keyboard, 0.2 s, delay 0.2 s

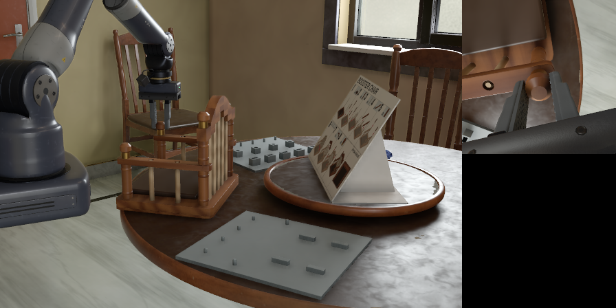R -197 370 1628, 0 100 0, -99 0 15, 27. Base. Camera 535, 0 27 96, 100 -1 0

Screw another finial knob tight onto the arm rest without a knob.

> e24 x27
